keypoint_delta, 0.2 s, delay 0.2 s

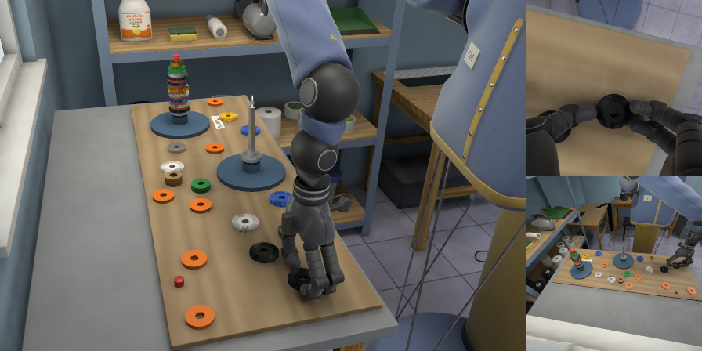R 91 649 729, 0 100 -1, 42 -1 -91, 49, tips 0 -38 161, 15 32 161, -15 34 161. Base. Camera 668, 1 51 86, 100 -2 0

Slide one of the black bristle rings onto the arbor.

R500497500507499485492500516t500505498i500496498m500493499 B500500500
